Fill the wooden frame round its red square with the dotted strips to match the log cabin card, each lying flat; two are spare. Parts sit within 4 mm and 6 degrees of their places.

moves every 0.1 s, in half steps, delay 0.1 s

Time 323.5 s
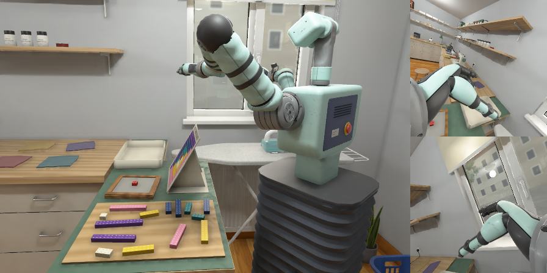C515 R555511623403519514506462592081t513490603i518589604m503590605e627580592 L480510539493534594599514502061t513510603i513412604m505462569e502480428

Lm501501496
hold
L501498498501500498500
L501502496500500493500
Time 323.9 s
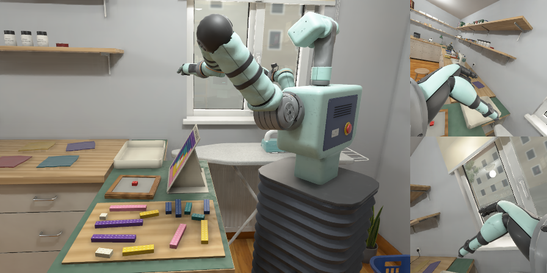C515 R555511623403519514506462592081t513490603i518589604m503590605e627580592 L480510539494534594599514502060t513511603i513412604m506463563e502480428

L500508493501498486500
L500512493504498478500
L502518491506498469500
L501522488507498460500
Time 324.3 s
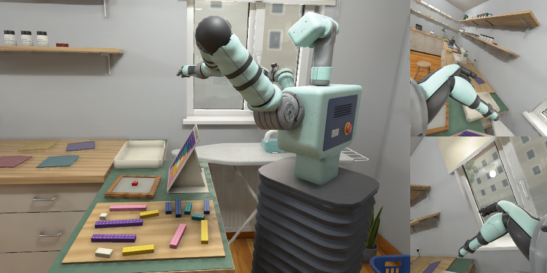C515 R555511623403519514506462592081t513490603i518589604m503590605e627580592 L480512538497533594600500503060t513511603i513412604m506464562e500483426

L504524488509496452500
L510526487512496444500
L512526487515498436500
L517524488517498430500
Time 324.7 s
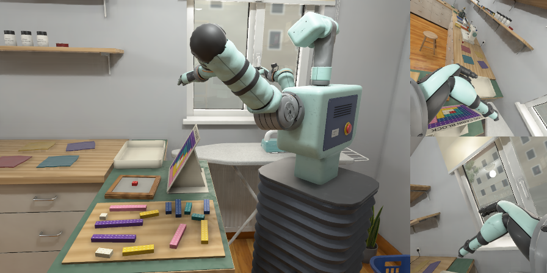C515 R555511623403519514506462592081t513490603i518589604m503590605e627580592 L481518536506524597592461504060t513511603i513412604m506464562e496490421

L522518487519496424500
L525510486523496417500
L527500488527496410500
L524488488532494404500
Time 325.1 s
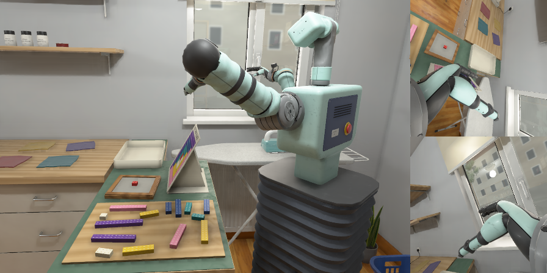C515 R555511623403519514506462592081t513490603i518589604m503590605e627580592 L486522533512501599553415495060t513511603i513412604m506464562e493500415

L518474486536494399500
L510462483538492396500
L498454476541490393500e498566466
L484448468545490391500e502570467
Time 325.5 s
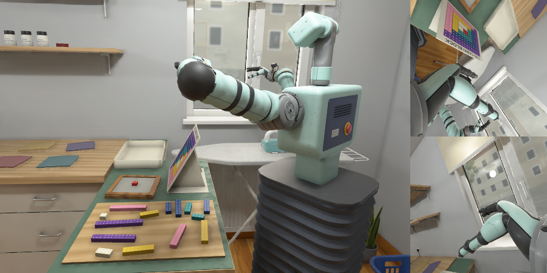C515 R555511623403520514506462592081t513490603i518589604m503590605e627580592 L488515530493471595479407470060t513511603i513412604m506464562e491514408

L466446459548488386500e507574468
L450448450548486383500e511576468
L435460441548486383500e516580472
L425472433548486383500e519578474
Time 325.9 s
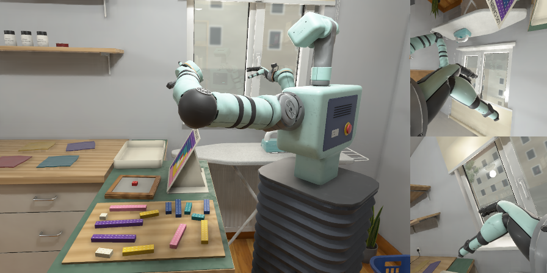C515 R555511623403519514506462592081t513490603i518589604m503590605e626580592 L477504520452464580425470441060t513511603i513412604m506464562e494530401

L415490426548486383500
L409510419548484383500
L408532413548484386500e537578478
L409552409545480391500e539582484
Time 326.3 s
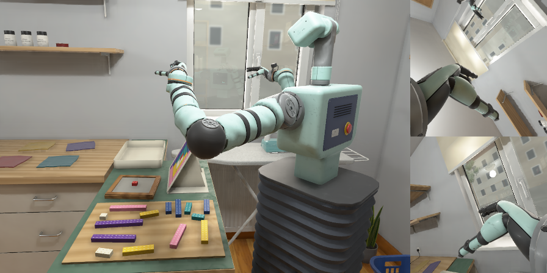C515 R555511623403520514506462592081t513490603i518589604m503590605e627580592 L456505503424498565446558439060t513511603i513412604m506464562e501546395

L413576407539478394500e542580491
L424598405534478398500e547574491
L441614405529480402500e550570493
L462626411523484407500e553570500
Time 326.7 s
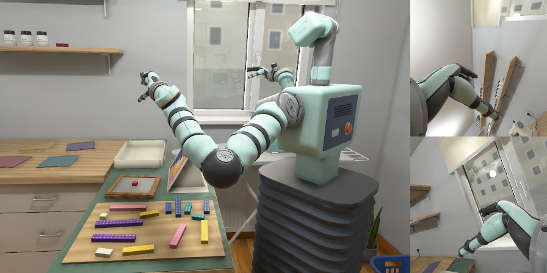C515 R555511623403520514505462592081t513490603i518589604m503590605e627580592 L437526482431541559518589459060t513511603i513412604m506464562e511562393

L486630422518488413500e553564503
L507630430513494420500e554556505
L525632436508502426500e554552508
L539628442501508436500e552548511
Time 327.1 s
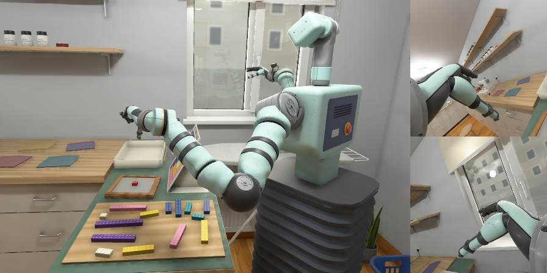C515 R555511623403520514506462592081t513490603i518589604m503590605e627580592 L435557465464569563572564472060t513511603i513412604m506464562e523576394

L545620447493512450500e543540513
L545606454485516464500e536532512
L543594457480520473500e526524512
L539580462479520482500e519518512
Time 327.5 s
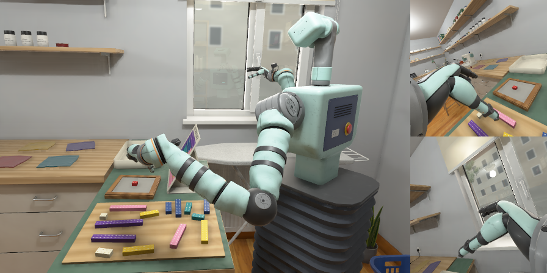C515 R555511623403519514506462592081t513490603i518589604m503590605e627580592 L446583454496580560586534461060t513511603i513412604m506464562e532584398

L534568468481518488500e516514509
L530554473484518491500e511510506
L524540478488514493500e506508505
L516528485491510496500e505504504
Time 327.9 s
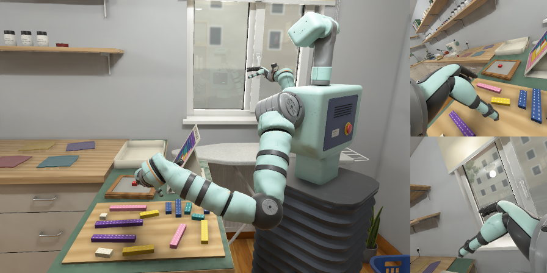C515 R555511623403520514506462592081t513490603i518589604m503590605e627580592 L453598447511586550582521446060t513511603i513412604m506464562e535588400

L512516491494508498500e502502501
L508504496496504499500
hold
hold
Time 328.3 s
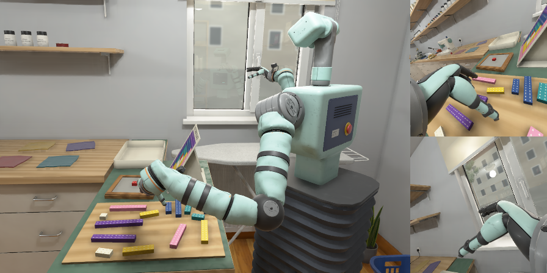C515 R555511623403519514506462592081t513490603i518589604m503590605e626580592 L455602445514588546580517442060t513511603i513412604m506464562e536588400

hold
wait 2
L503494500
hold
L502494501
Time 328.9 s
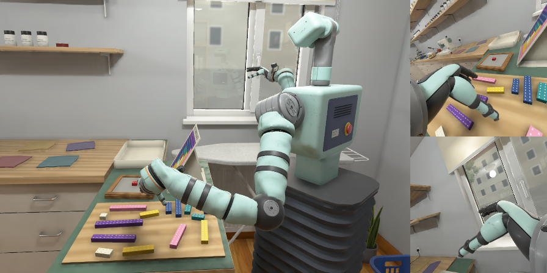C515 R555511623403519514506462592081t513490603i518589604m503590605e627580592 L455602445514588546580517442060t513511603i513412604m506464562e536588400

hold
L503496500
hold
L504496498 B501500500
L506496492 B504499500
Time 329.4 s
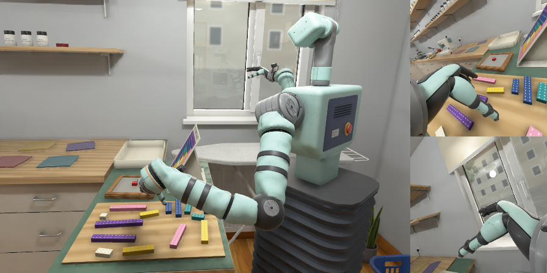C515 R555511623403519514506462592081t513490603i518589604m503590605e626580592 L456602445514588546580517442060t513511603i513412604m506464562e536587400

L508498486 B507498500
L509498484 B509497500
L510496483 B511497500
L512496481 B513496500
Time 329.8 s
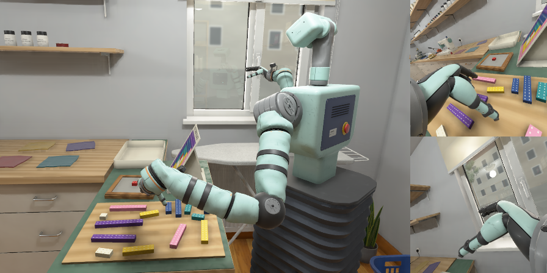C515 R554511626403519514506462592081t513490603i518589604m503590605e625580596 L456601445514588546580518442060t513511603i513412604m506464562e536587402

L513498480 B513496499
L513496480 B511497499
L510496483 B509498500
L508498486 B507498500
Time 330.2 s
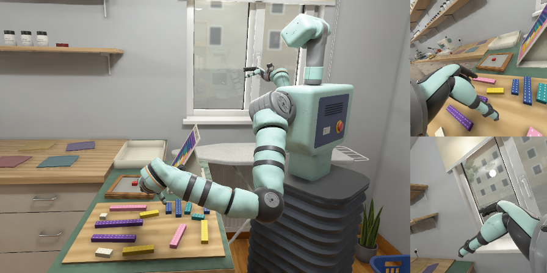C515 R551511632403520514506462592081t513490603i518589604m503590605e623580600 L455601446514588545580517442060t513511603i513412604m506464562e537585405

L506498489
hold
L504496498
hold
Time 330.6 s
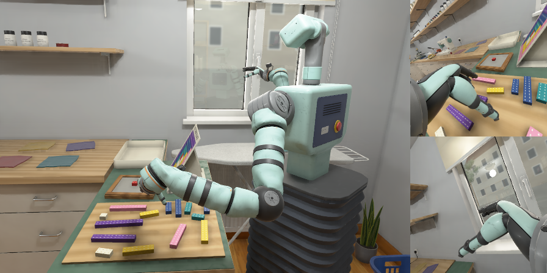C515 R551511632403519514506462592081t513490603i518589604m503590605e622580601 L456602445514588546580517442060t513511603i513412604m506464562e537585405

hold
hold
L489496504498494499500t500497501i500503501
L476498509500488497500t500491501i500509501
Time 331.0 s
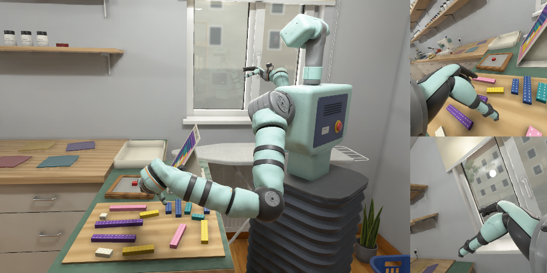C515 R551511632403519514506462592081t513490603i518589604m503590605e622580601 L454602446514588546581517443059t513510603i513413605m506464562e536585405

L456508515499480494500t500489501i500512501
L440520517499470494500t500488500i500510500
L429528521500464493500t500489500
L421532525499462492500t500488500i500506499e452524544
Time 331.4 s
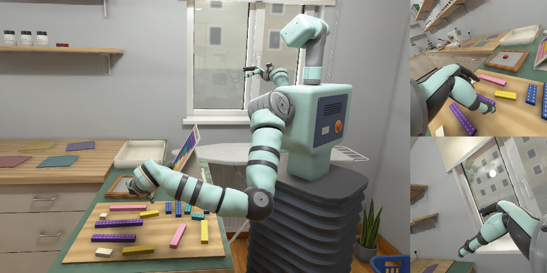C515 R551511632403519514506462592081t513490603i518589604m503590605e622580601 L442606449509587548591512461039t513496604i513426606m506464562e529588410

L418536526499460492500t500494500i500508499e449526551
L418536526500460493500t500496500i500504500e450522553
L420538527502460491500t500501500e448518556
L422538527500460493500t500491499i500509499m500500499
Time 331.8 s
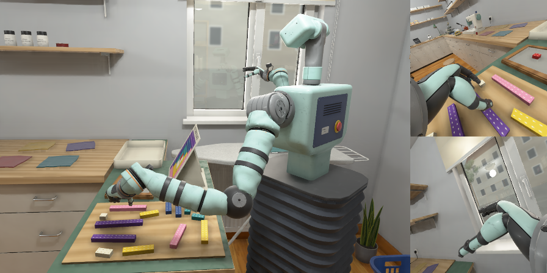C515 R551511632403520514506462592081t513490603i518589604m503590605e622580601 L423615455502586551599504489030t513490605i513432605m506464562e517592422

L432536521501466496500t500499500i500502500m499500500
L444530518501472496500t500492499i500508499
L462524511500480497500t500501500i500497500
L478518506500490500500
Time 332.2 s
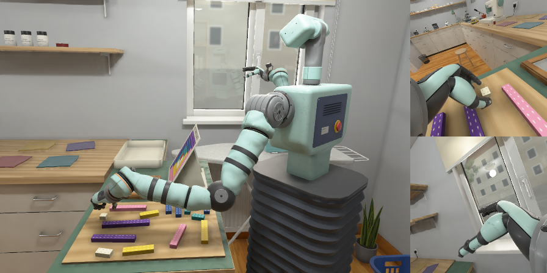C515 R551511632403520514506462592081t513490603i518589604m503590605e622580601 L410623459495585552600500510021t513484604i513438605m505464562e508593431

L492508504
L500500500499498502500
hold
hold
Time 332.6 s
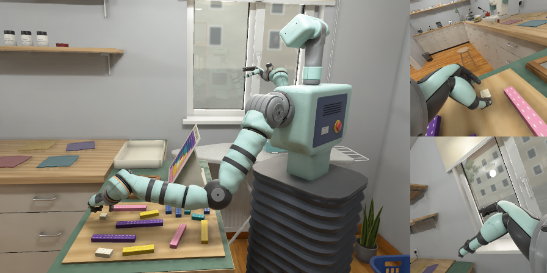C515 R551511632403519514506462592081t513490603i518589604m503590605e622580601 L408624460494585552599500511025t513486604i513434605m505464562e507593433

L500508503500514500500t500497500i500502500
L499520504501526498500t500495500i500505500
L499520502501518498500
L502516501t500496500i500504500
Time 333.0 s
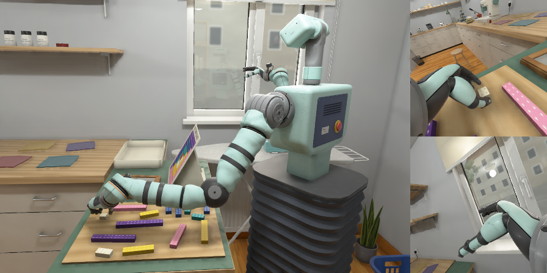C515 R551511632403520514506462592081t513490603i518589604m503590605e622580601 L408628461501585552600499499019t513482604i513438605m505464562e504591433

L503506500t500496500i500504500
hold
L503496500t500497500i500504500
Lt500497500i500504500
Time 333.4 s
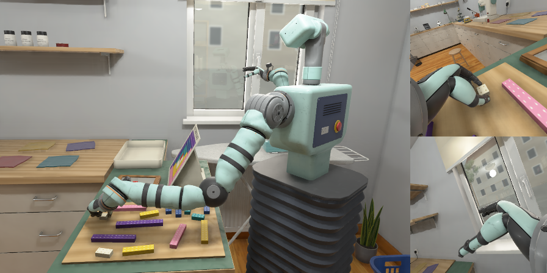C515 R551511632403519514506462592081t513490603i518589604m503590605e622580601 L408630461501585552600499499014t513479604i513442605m505464562e504592433

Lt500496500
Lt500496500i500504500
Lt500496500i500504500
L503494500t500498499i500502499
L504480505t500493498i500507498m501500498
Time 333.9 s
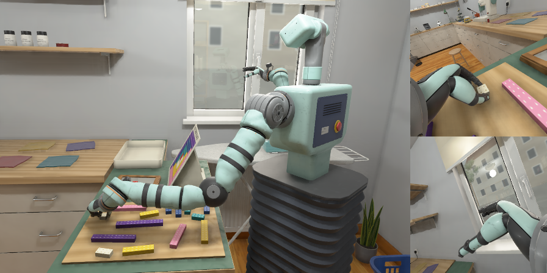C515 R551511632403520514506462592081t513490603i518589604m503590605e622580601 L408630461501585552600499499010t513476605i513444606m505464562e504592433

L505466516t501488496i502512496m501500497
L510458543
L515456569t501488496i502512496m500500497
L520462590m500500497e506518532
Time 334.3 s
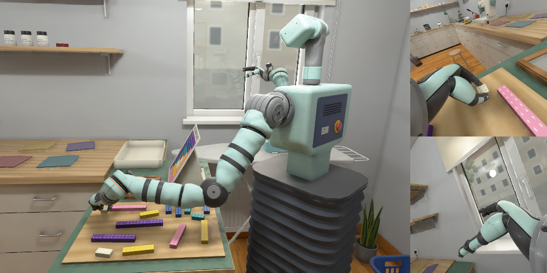C515 R551511632403520514506462592081t513490603i518589604m503590605e622580601 L409623467501585552600499499008t513475604i514445605m506464559e505592434

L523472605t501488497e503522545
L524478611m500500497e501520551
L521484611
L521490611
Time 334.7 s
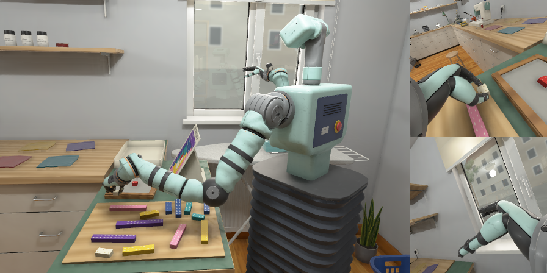C515 R551511632403520514506462592081t513490603i518589604m503590605e622580601 L414618491501585552600499499008t513475604i514446605m506463556e505597445

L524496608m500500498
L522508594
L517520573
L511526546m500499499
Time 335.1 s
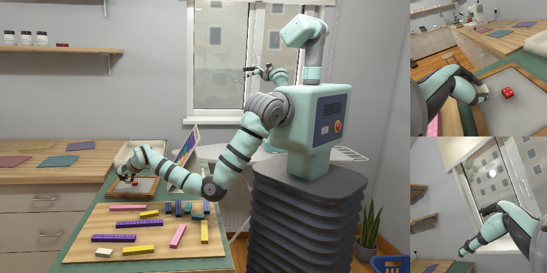C515 R551511632403520514506462592081t513490603i518589604m503590605e622580601 L418619513501585552600499499008t513475604i514446605m506463554e505599457

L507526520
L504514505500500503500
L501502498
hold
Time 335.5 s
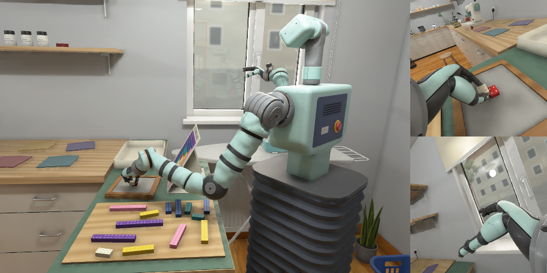C515 R551511632403519514506462592081t513490603i518589604m503590605e622580601 L419624518500585552600500499008t513475604i514446605m506462553e507600459

hold
L506506499498500499500t501491498i501509498
L508516499500498497500t500497499i500503499
L507514500t500501500i500499500
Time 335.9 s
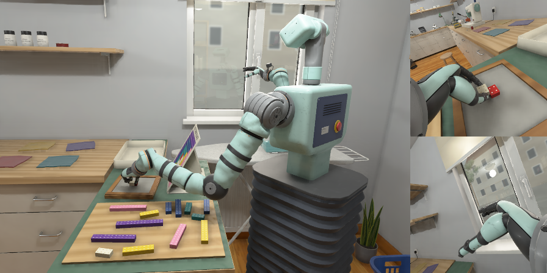C515 R551511632403520514506462592081t513490603i518589604m503590605e622580601 L419625518501586552600500499009t513475604i514445605m506462553e507600459

L504506501t500501500i500499500
Lt500502500i500498500
Lt500502500i500498500
Lt500507500i500494500m500500501
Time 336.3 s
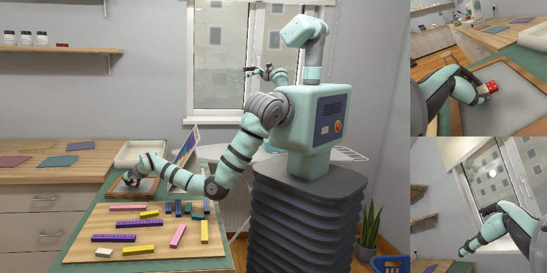C515 R551511632403519514506462592081t513490603i518589604m503590605e622580601 L420627518501585552600499500012t513477604i513443605m506462553e508601459

L502492501m500501505
L503482500m500500505
L501474498m500500505
L501468498m500500505
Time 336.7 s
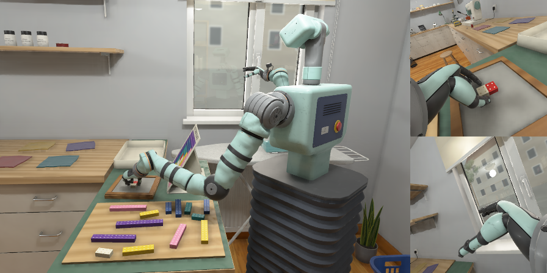C515 R551511632403519514506462592081t513490603i518589604m503590605e622580601 L420625518501585552600499500020t513483604i513438605m506463557e507600459

L501468498i499500500
L501478498
hold
hold
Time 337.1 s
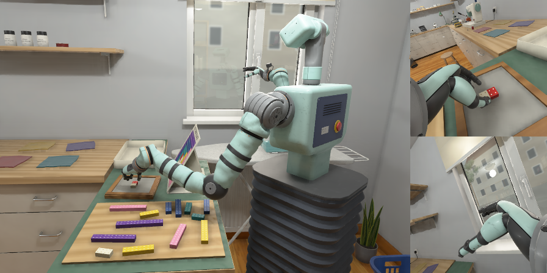C515 R551511632403519514506462592081t513490603i518589604m503590605e622580601 L420620518501585552600499500021t513484604i513438605m506463562e506600460

hold
L502486487497502500500t500506500i500494500m500500501
L504478468492502501500t500512500i500488500
L506478442484502501500t500513500i500487500
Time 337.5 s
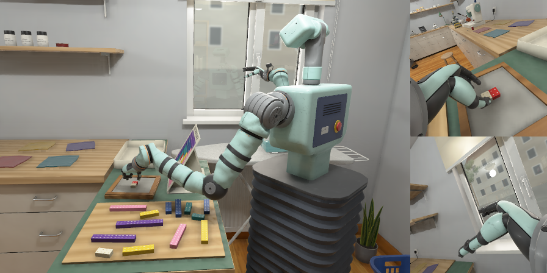C515 R551511632403519514506462592081t513490603i518589604m503590605e622580601 L420618515501587549600499499029t513489604i512432605m506463562e506600457

L506482419477504500500
L507486400474506501500t500505500
L507490390472506501500
L509494389470504500500
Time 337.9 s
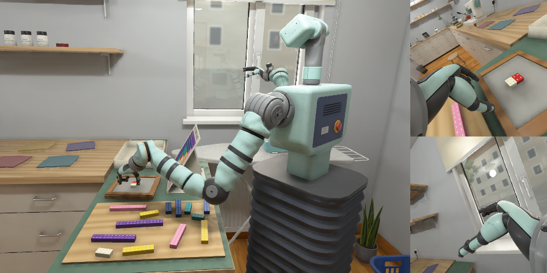C515 R551511632403519514506462592081t513490603i518589604m503590605e622580601 L421616493501595532600500496042t512498604i512424605m506463563e507598445

L510496387470504500500
L510498387469506502500
L507500388469506502500
L507500388470504503500
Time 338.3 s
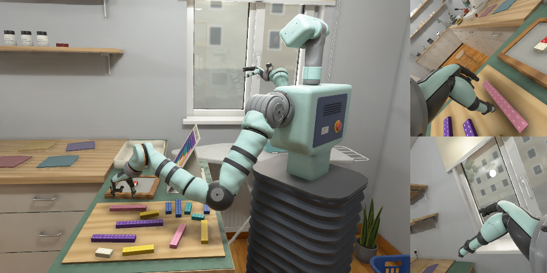C515 R551511632403519514506462592081t513490603i518589604m503590605e622580601 L422616467501600509600500492042t513498605i512424605m506463563e509594430

L510502387470504503500e523482447
L510502387470506503500e525482451
L510504387470506503500
L510506387470504503500
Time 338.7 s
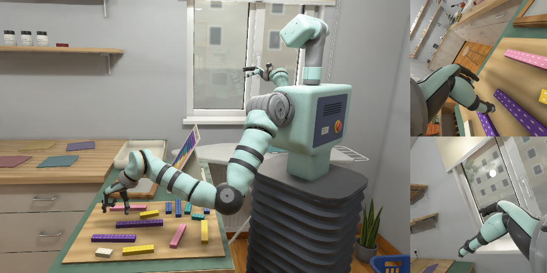C515 R551511632403519514506462592081t513490603i518589604m503590605e622580601 L424618441498599487599500488042t513498605i512424605m506463563e515589418

L509510392470504503500
L509512404475504504500
L509514422479504504500
L507516445486502502500
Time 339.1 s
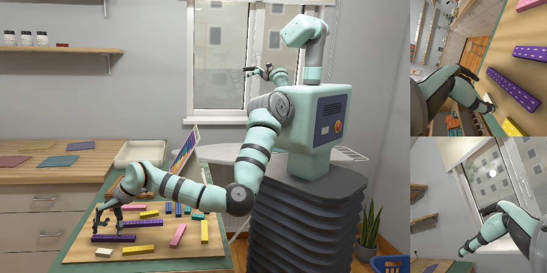C515 R551511632403520514506462592081t513490603i518589604m503590605e622580601 L425621419495595468599500485042t513498605i512424605m506463563e521585410

L505516466
L504508485497500500500
L502500497
hold
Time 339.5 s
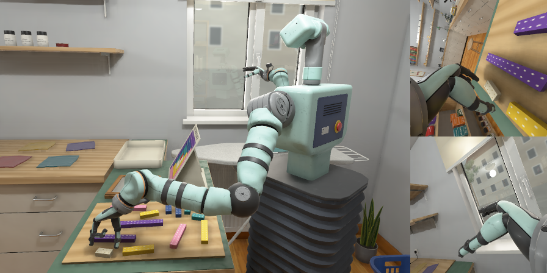C515 R551511632403520514506462592081t513490603i518589604m503590605e622580601 L425624415495594465599500484042t513498605i512424605m506463563e522584409

hold
L502508501t500496500i500506500
L503522500500500503500
L503522500t500496500i500506500
L503518500t500496500i500506500
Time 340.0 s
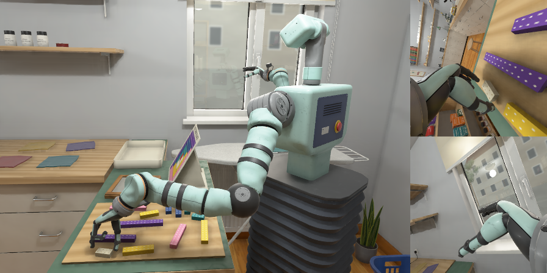C515 R551511632403520514506462592081t513490603i518589604m503590605e622580601 L425628415494594465599501484037t513495605i512429605m506463563e523586410

L502508501i500506500
Lt500497500i500505500
L503496500t500496500i500505500
Lt500496500i500505500
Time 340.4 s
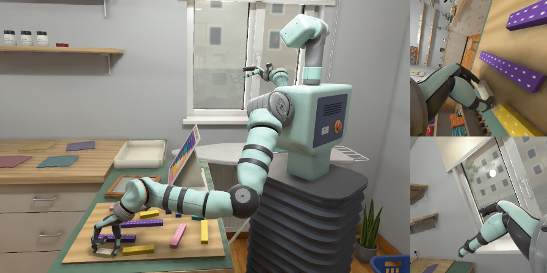C515 R551511632403520514506462592081t513490603i518589604m503590605e622580601 L425630415494594465599501484030t512492604i512435605m506463563e523586411

Lt500496500i500502500
Li501504500m500500499
Lt501491499i502509498m500500497
L502494501t501486498i502514497
L501482508500502500500m500500497
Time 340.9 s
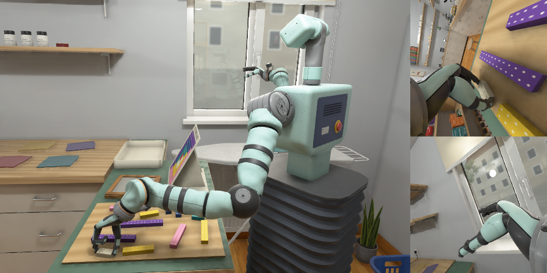C515 R551511632403520514506462592081t513490603i518589604m503590605e622580601 L425630415494594465599501484027t513490604i513438605m506463561e523586411

L500470523500506500500t501485498i501513497m500500497
L497464548500518500500
L496464572500530500500m500500497
L494470591501538498500
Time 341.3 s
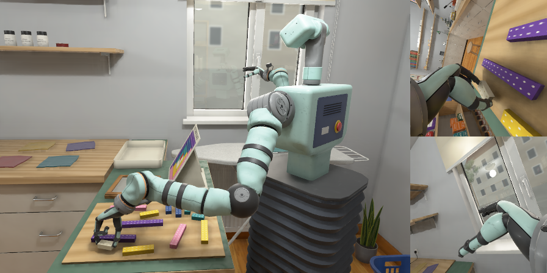C515 R551511632403520514506462592081t513490603i518589604m503590605e622580601 L424624422491594466597501475026t513489604i513438605m506463557e521585410

L491474601501542498500
L491478606500544500500m500500498
L491482608502544501500
L491484608503544500500
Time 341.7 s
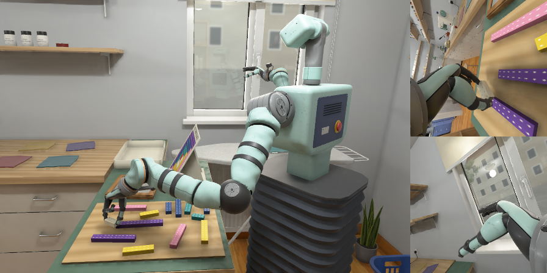C515 R551511632403520514506462592081t513490603i518589604m503590605e622580601 L422619445480593470584500446026t513489604i513438605m506463555e513583412

L491486608501544498500m500499498
L491488608501544498500
L491490608503544500500e451498541
L491490608503544500500e451500548
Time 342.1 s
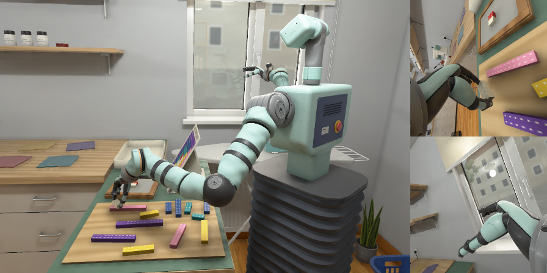C515 R551511632403520514506462592081t513490603i518589604m503590605e622580601 L420617469473594478562499421027t513489604i513438605m506462553e503581419

L490490610503544500500
L490492610502542501500
L491496608500542500500
L491498608501544498500
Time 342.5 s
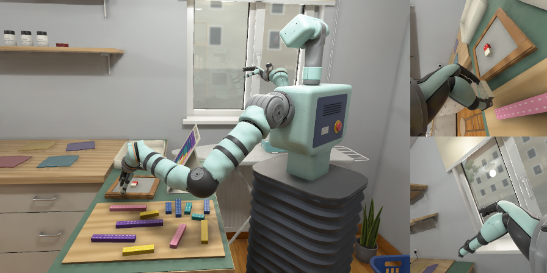C515 R551511632403520514506462592081t513490603i518589604m503590605e622580601 L417617494467594488533499406027t513489604i513438605m506462553e492580432

L491502606503542500500
L491510591502538501500
L495516576502532501500
L497520550500518500500
